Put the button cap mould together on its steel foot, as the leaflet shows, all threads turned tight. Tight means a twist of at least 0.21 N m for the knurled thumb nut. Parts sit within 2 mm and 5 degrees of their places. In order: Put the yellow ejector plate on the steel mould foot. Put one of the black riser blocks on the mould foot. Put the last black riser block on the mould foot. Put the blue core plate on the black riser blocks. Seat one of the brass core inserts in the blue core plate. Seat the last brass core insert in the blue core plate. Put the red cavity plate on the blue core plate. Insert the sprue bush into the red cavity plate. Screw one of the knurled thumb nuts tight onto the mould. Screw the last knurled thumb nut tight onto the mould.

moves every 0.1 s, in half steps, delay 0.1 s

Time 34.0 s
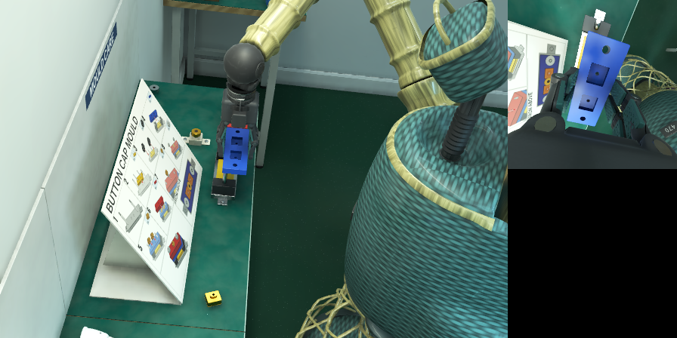C542 R512736536501600499600499495056e582648629

R485524522
R493516505
hold
R500498500
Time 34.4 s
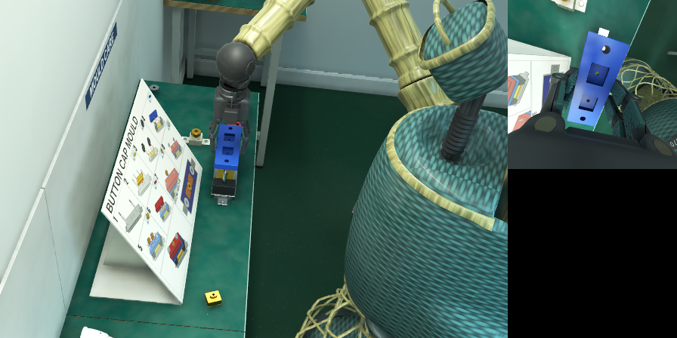C542 R508741542500600499600500494056e582652632

hold
hold
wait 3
R500500500
R498504499501498498500
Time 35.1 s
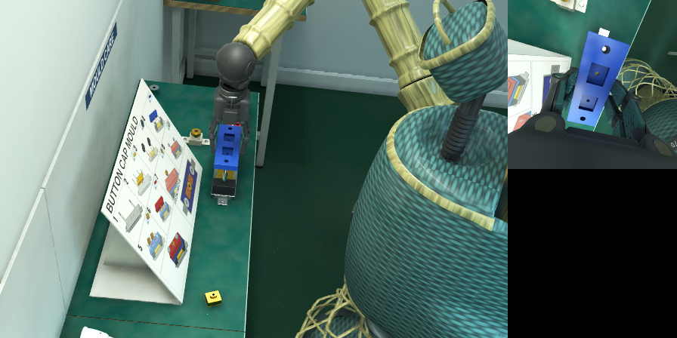C542 R508741542500600499600500494056e582652632

R498508499
R500510497
R501508498
R501508498
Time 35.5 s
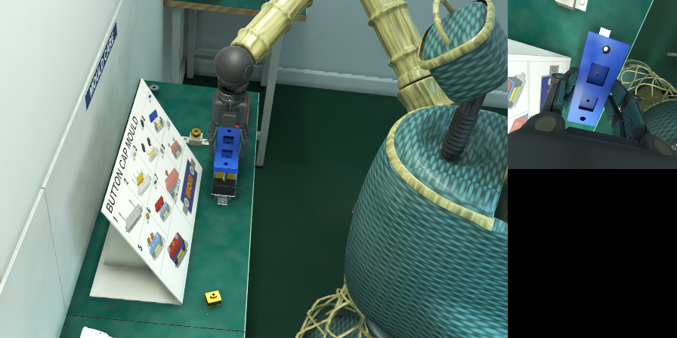C542 R508743542501600500600499495056e581652631

R500508500
R500508500
R501508498
R501508498
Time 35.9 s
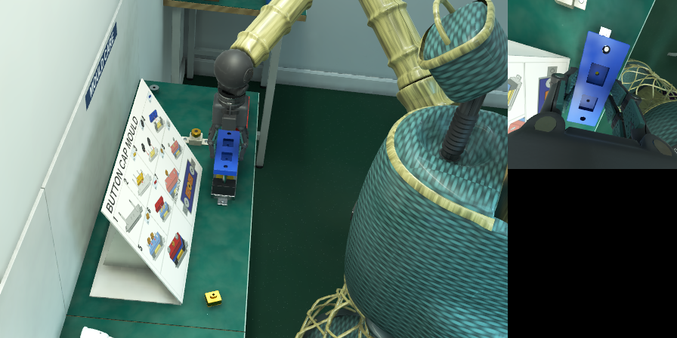C542 R508746542501600500600499495056e580653631

R500508500
R500508500
R500510497
R500510497
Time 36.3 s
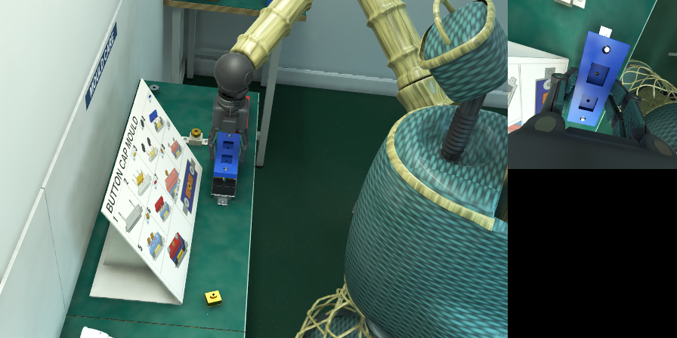C542 R508748542501600500600499494056e580653631

R500510497e495510503
R500510497
R500510497
R500508497
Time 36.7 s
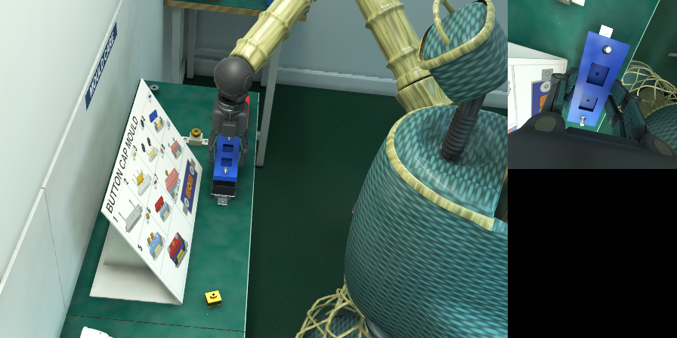C542 R508750542501600500600499495056e579654632

R500508497
R500508497
R500508497
R500508497
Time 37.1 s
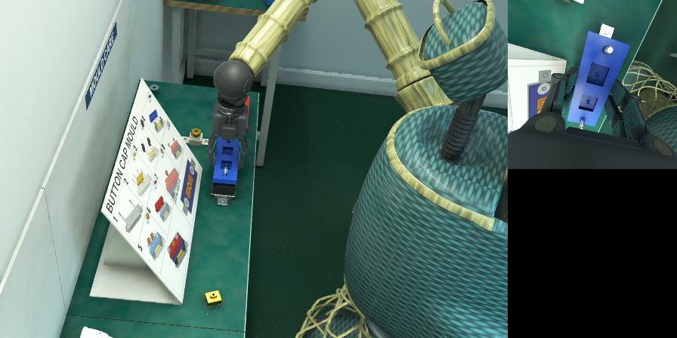C542 R508753542501600500600499495056e578655631

R500510497
R500510497
R500506497
hold
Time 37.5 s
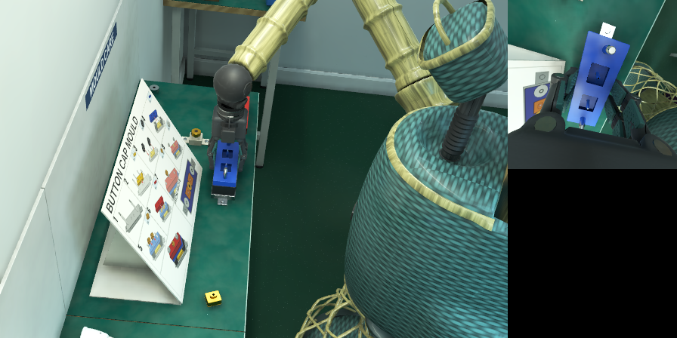C542 R508755542501600500600499495056e577656631

hold
R500502497500500500512
R500500497
R501496498
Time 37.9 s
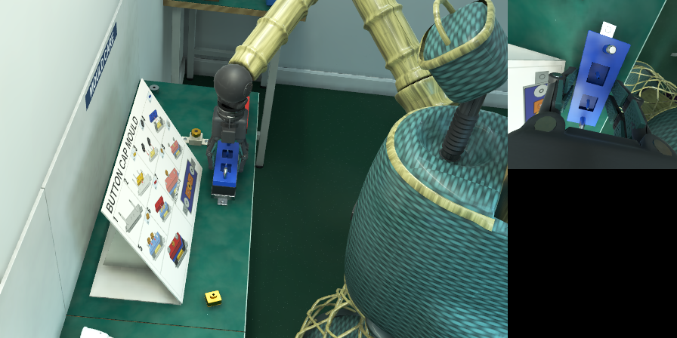C542 R508755542500600500600500495066e577656632

R500490500
R500480500
R496466505e512496504
R484450526500504500500e526496513
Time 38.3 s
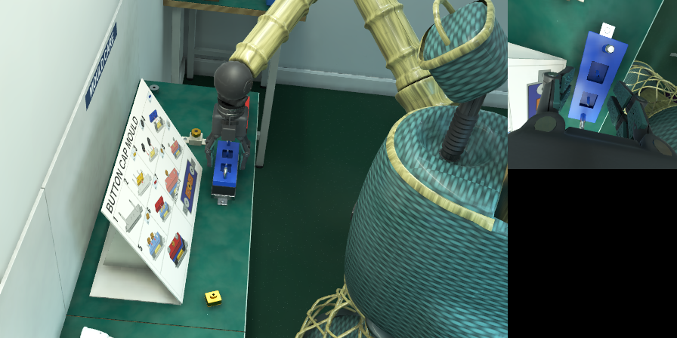C542 R508752542501600500600499495068e578655631

R470442553500508500488e535498520
R453452575500512500500e532504523
R438470584501516498483e516510518
R422490584501518498500e497516510
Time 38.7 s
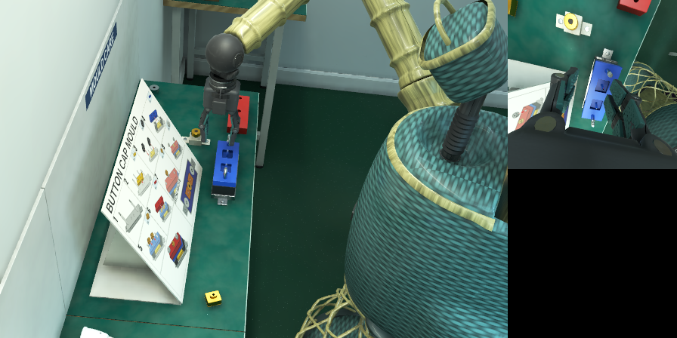C542 R501741555500600500599499488052e584655635

R413504574502518501500e479518501
R404518562502516501500e461522491
R397526551502516501500e447524483
R394532543502514501500e438528478
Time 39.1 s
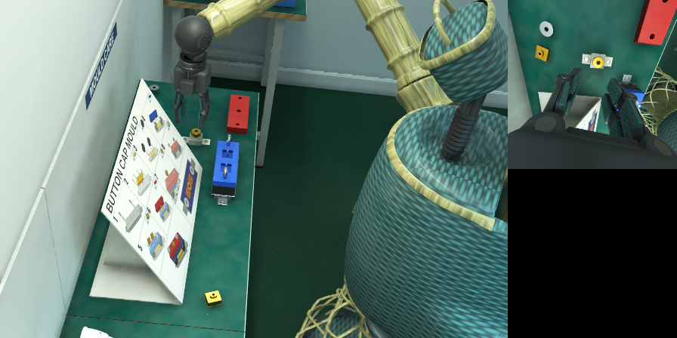C542 R482742570501600499597499475046e580659636

R394534536503512503500e434530473
R402538526503510503500e436532471
R417538518500506503500
R444534509
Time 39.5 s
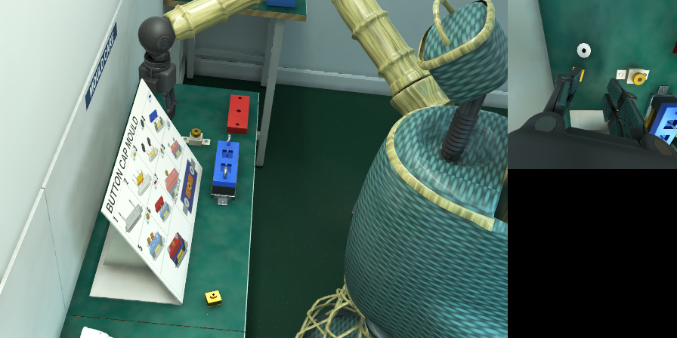C542 R461750577501600500594499467046e567666631

R469526503
R487514500
hold
hold
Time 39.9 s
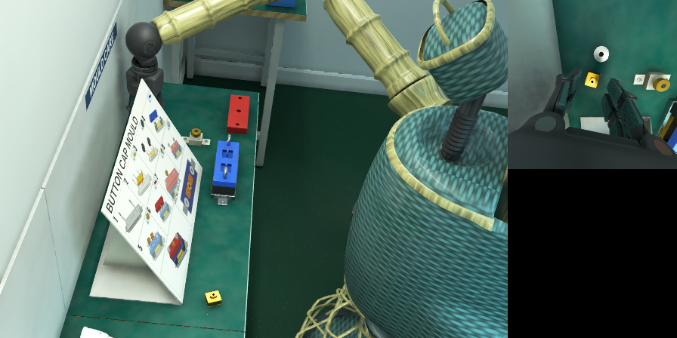C542 R455754579501600500594499467046e561670628

hold
hold
R498500499
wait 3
R503522500500502500500
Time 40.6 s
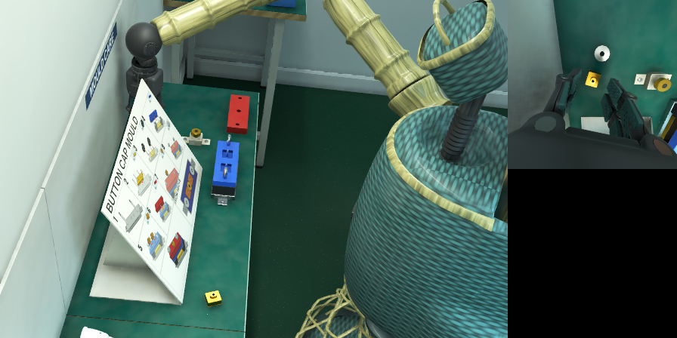C542 R454754579500600500594500467046e561669628

R503542500500504500500
R500546500e490518502
R500532500e492518504
R501516498e496510502
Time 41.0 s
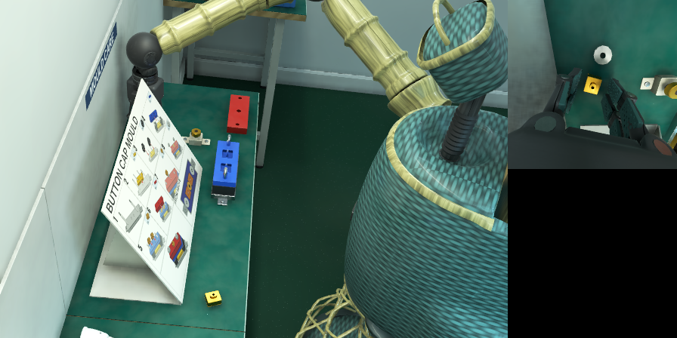C542 R455762579500600500594500465046e559672629

R501504498502500501500e497502500
hold
hold
hold
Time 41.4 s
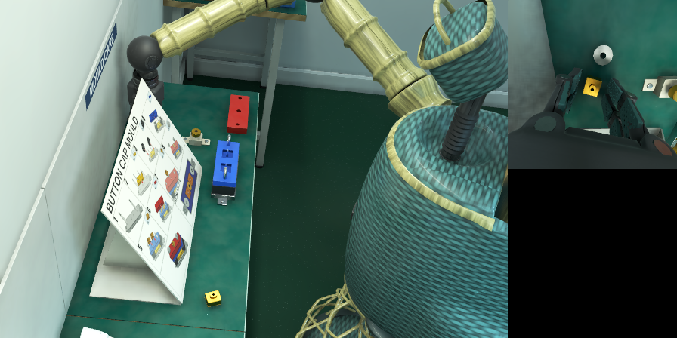C542 R455763579500600500594500465046e559673629

R500500500500500500469
hold
hold
hold
hold
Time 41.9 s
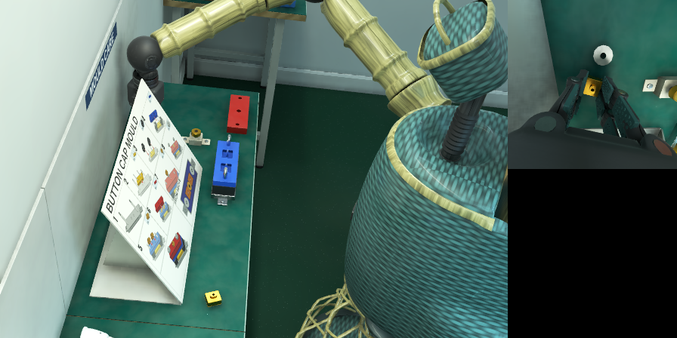C542 R455763579500600500594500465025e559673629

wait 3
R503476497
R511452493
R538434479500494500500e532464505
R566432463500488500500e544462512
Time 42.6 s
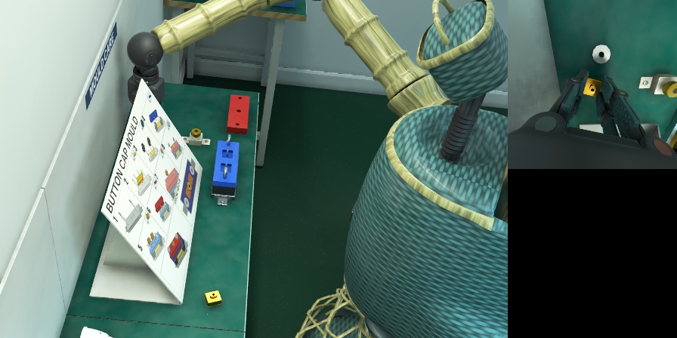C542 R455760578500600500594500465025e561670629

R586440454500484500500e552460516
R594452447500482497500e552464516
R601466445500482497500e550468514
R603474442500482497500e548472513
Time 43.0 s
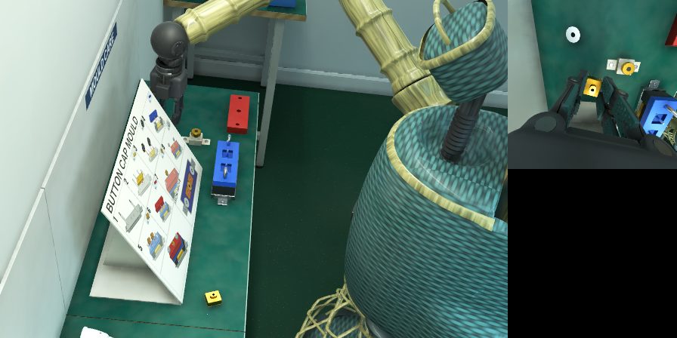C542 R470747570499600501597501474025e571662632

R606478441500482497500e547474512
R605484443500482497500e541478510
R597494447498486499500e534482509
R586500451498488499500e526484506
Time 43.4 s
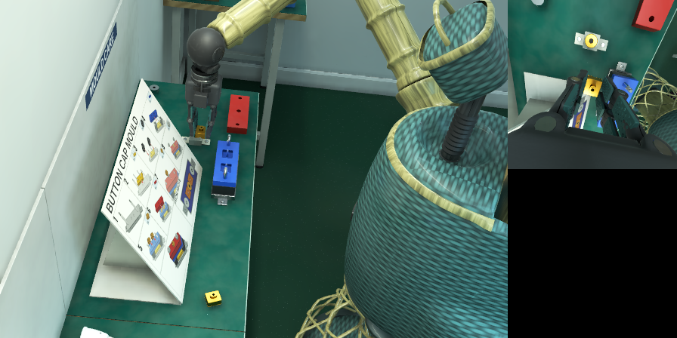C542 R494742556500600501599501489025e581656634

R562508465e516492503
R538512479e506498502
R518510491
hold
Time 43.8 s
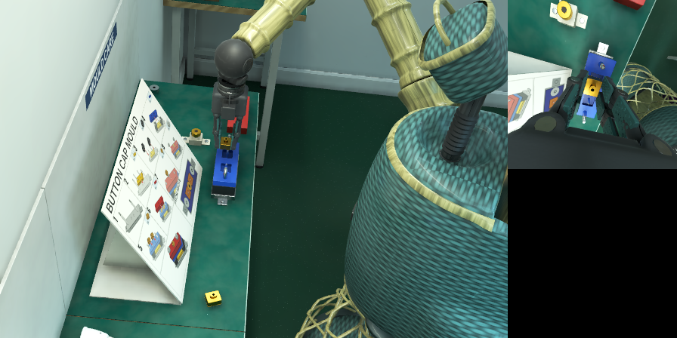C542 R508743549500600501600500494025e585653635

hold
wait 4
R500500500
R502502501500498500500
R503504503
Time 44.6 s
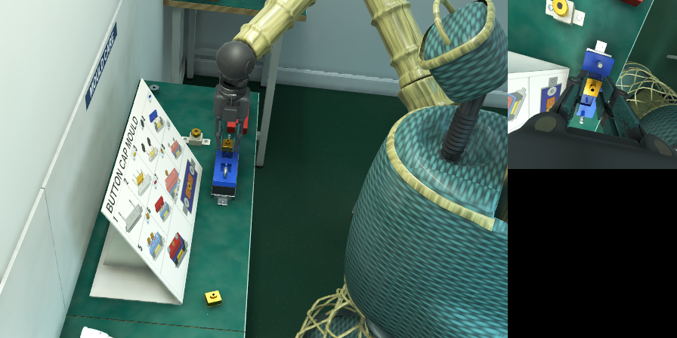C542 R508744548500600501600500494025e585654635

R502506501
R500508500
R498508499
R500508500
